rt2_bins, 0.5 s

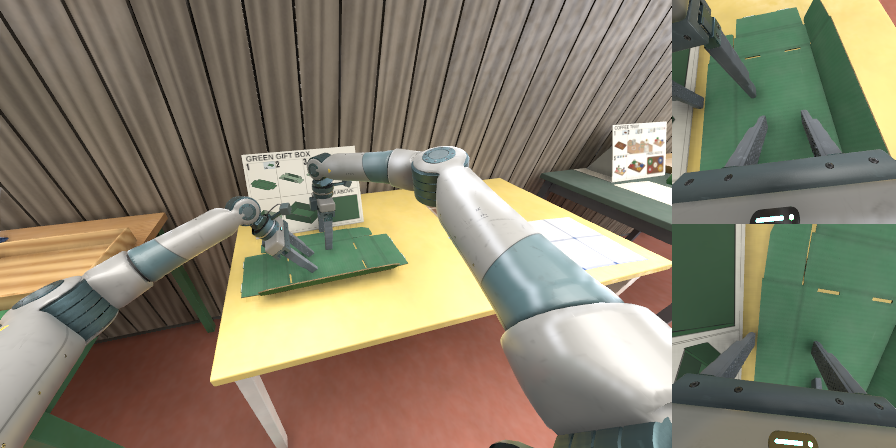R 754 -179 16, -5 0 -100, -100 4 5, 99. L 650 -103 19, -4 -61 -79, -100 8 0, 60. Base. Head -17 35. Camera 137 -26 520, 78 -25 -58, -30 -95 0

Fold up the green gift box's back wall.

0 124 128 128 128 129 128 58 128 128 128 128 128 128 135 128 128 128 128 128
